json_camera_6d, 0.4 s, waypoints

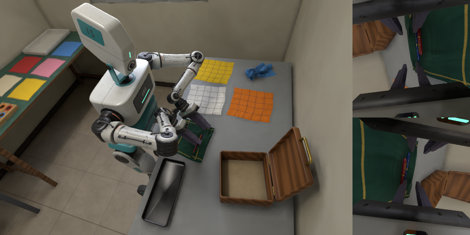R 117 139 1162, 76 60 25, 50 -29 -82, 30. L 175 54 1219, 74 64 23, -50 28 82, 30. Base. Camera 1052, -15 -62 -77
{"right": {"position": [0.117, 0.139, 1.162], "rotation": [0.415, -0.747, 0.520, 0.498, -0.292, -0.817], "gripper": 0.030}, "left": {"position": [0.175, 0.054, 1.219], "rotation": [-0.456, 0.719, -0.524, -0.497, 0.282, 0.820], "gripper": 0.030}, "base": [0.000, 0.000, 0.000]}

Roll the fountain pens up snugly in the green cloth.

{"right": {"position": [0.055, 0.126, 1.178], "rotation": [0.417, -0.750, 0.513, 0.782, 0.009, -0.623], "gripper": 0.030}, "left": {"position": [0.117, 0.030, 1.243], "rotation": [-0.434, 0.727, -0.532, -0.785, -0.016, 0.619], "gripper": 0.030}, "base": [0.000, 0.000, 0.000]}
